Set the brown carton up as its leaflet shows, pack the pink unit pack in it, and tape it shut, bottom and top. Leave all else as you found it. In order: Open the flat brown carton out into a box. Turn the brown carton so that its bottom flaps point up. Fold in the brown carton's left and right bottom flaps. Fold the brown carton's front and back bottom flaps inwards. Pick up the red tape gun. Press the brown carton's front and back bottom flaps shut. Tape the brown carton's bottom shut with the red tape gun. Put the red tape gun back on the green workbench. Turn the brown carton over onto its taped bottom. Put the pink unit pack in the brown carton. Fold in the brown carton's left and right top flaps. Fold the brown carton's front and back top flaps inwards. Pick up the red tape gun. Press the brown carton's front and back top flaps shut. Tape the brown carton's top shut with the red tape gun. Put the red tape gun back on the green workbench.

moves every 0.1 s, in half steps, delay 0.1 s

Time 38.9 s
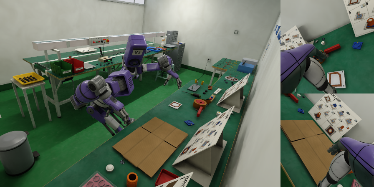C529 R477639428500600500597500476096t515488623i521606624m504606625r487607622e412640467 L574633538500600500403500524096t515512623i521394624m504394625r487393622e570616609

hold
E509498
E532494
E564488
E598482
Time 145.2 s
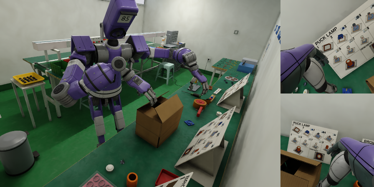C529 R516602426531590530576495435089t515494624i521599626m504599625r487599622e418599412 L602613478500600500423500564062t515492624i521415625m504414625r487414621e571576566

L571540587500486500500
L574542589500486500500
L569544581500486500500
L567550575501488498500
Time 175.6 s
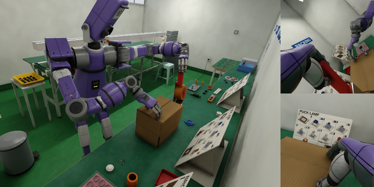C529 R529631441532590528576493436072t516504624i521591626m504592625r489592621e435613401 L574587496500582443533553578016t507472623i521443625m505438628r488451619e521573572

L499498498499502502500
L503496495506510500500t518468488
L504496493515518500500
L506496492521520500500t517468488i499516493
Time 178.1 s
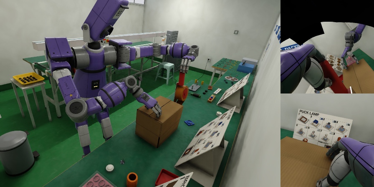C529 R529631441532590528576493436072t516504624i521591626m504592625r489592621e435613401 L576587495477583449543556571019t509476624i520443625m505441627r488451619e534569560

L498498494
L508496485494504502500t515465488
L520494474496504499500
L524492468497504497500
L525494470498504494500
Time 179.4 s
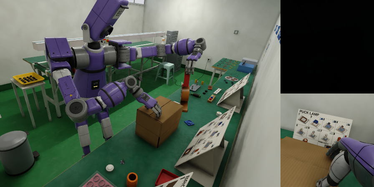C529 R529631441532590528576493436072t516504624i521591626m504592625r489592621e435613401 L584585488497596471560525576015t524474624i520441626m505446624r488451619e542568549

L494496529518502484500
L485498535512502490500t495468488
L474498539507502494500
L467498536
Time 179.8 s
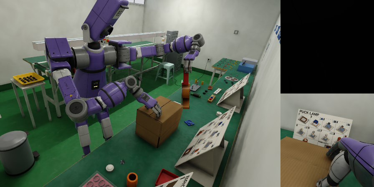C529 R529631441532590528576493436072t516504624i521591626m504592625r489592621e435613401 L582585495506598482563510577015t522473624i518442625m505446624r488451619e540567551

L477498521502500499500t494468488m500508496
L491498507
Lt492468488
L502498499
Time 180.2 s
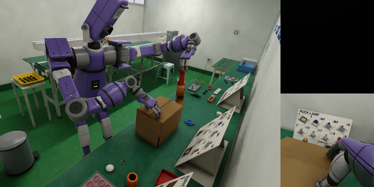C529 R529631441532590529576493436072t516504624i521591626m504592625r489592621e435613401 L578585499506598483563509577015t521474625i517442625m505445624r488451619e537568557

L500498500501502502500
L496496495498512509500
L491494490496520516500
L488496487496522516500
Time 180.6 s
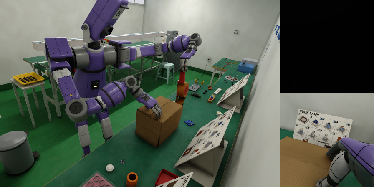C529 R529631441532590528576493436072t516504624i521591626m504592625r489592621e435613401 L577585498501598482567513573016t516474625i518443625m505444624r488451619e538568555

L487498485496518514500
L490498486495510512500
L492498488494502510500
L498500492491494511500
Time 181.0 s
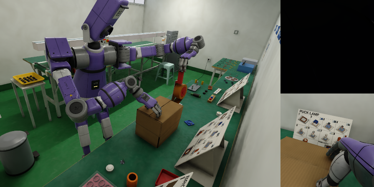C529 R529631441532590528576493436072t516504624i521591626m504592625r489592621e435613401 L575585495489597478573523565016t514474625i518443625m505443624r488451619e541568551

L503500497487490514500
L507500502485486515500
L507500502485486515500
L505500503484486517500
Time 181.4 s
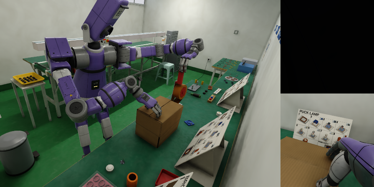C529 R529631441532590528576493436072t516504624i521591626m504592625r489592621e435613401 L575585494482593469565535568017t512474624i518442625m505441626r488451619e540568552

L504500501484488517500
L502500499483488515500i502519492m500515493e490508515
Re498500499 L502500499483488515500
L502500499483490515500t508469489m500516491
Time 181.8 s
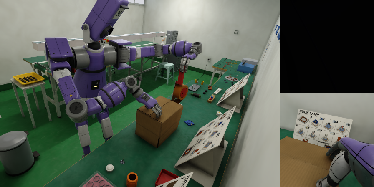C529 R529631441532590528576493436072t516504624i521591626m504592625r489592621e435613401 L575585494476587458554548569018t507473624i518442625m505439627r488451619e538569555

L502500499485490513500t511468489i501517493m500517491
L499500498488494510500
L497498497490498509500t515467489i501514494
hold
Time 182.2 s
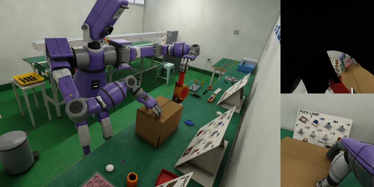C529 R529631441532590528576493436072t516504624i521591626m504592625r489592621e435612400 L575585495474583450546556569018t504474623i520444625m504439627r488451619e536569558

Lt517466489i500513495
hold
Lt518466488i498512495m501517490
L498496494495502504500
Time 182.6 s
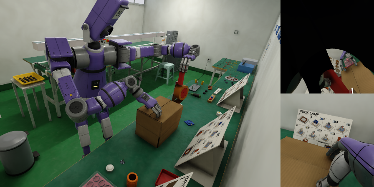C529 R529631441532590528576493436072t516504624i521591626m504592625r489592621e435612400 L575585495474583450546556569018t506475624i523444625m504439627r488451619e535569558

L502496491506504498500t518465487
L503494487518506491500
L506492486526508489500t513465487i498516494
L507492488528508488500t509466488m501514493
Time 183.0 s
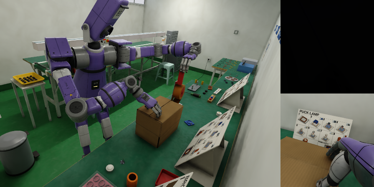C529 R529631441532590528576493436072t516504624i521591626m504592625r489592621e435612400 L576585494478589460550545574018t517475624i521441625m504443625r488451619e537569556

L506494490528506488500t503466488i499519493m501510495
L503496495528506488500t498468488i500520491m500507496
L499496502524506491500
L495496505521506494500t496469488i499520492
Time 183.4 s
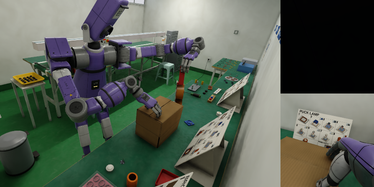C529 R529631441532590528576493436072t516504624i521591626m504592625r489592621e435612400 L577585493485597481557525578015t523473624i521441626m504446624r488451619e541568551

L493496506510504499500
L493498504502502506500
L495500504493500510500t498468488i497518493
L498500501485496515500
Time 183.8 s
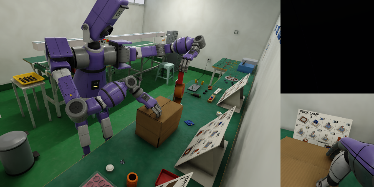C529 R529631441532590528576493436072t516504624i521591626m504592625r489592621e435612400 L575584494483598486559521578016t519474625i523442626m503444624r488451619e541567550

L500500500480494518500
L502500499480494518500i500519492
L504502501480494516500
L504500501480492516500
